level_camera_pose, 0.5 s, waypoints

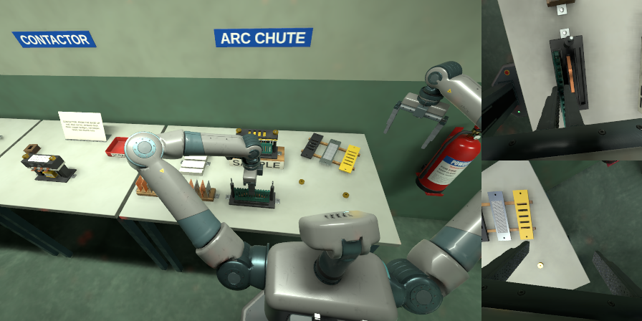R 613 646 696, 0 100 0, 73 0 -68, 128. L 2 817 586, 0 100 0, 13 0 99, 10. Base. Camera 923, -4 73 68, 100 6 0
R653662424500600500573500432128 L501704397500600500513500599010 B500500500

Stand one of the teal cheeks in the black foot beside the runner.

L500707397500600500513500599007
